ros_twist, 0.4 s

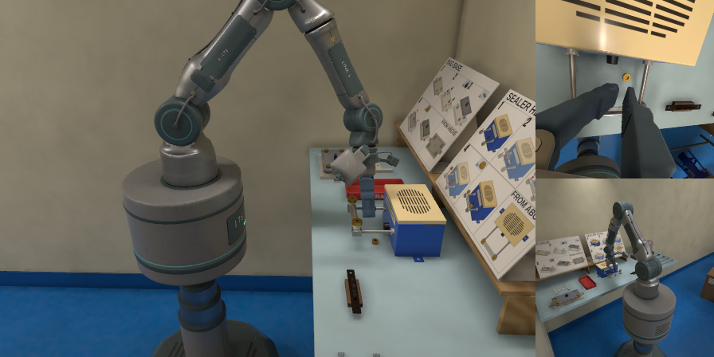R 529 10 84, 13 -24 -96, 0 -97 24, 11. Base. Camera 527 -956 644, -24 87 -43, 97 25 -5

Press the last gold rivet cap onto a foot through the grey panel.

twist: {linear: {x: 0.034, y: -0.017, z: -0.064}, angular: {x: -0.02, y: 0.22, z: 0.20}}
gripper: {position: 0.020}
cmd_vel: {linear: {x: 0.000, y: 0.000}, angular: {z: 0.000}}
